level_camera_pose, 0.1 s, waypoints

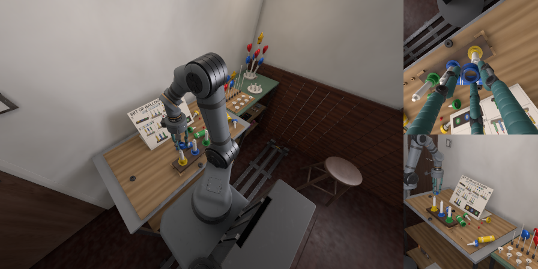R -115 627 439, 3 100 -4, -58 -1 -82, 43. Base. Camera 848, 0 78 63, 100 0 0
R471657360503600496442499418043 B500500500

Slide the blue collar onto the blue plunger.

R488656375501600500442500418035 B500501500
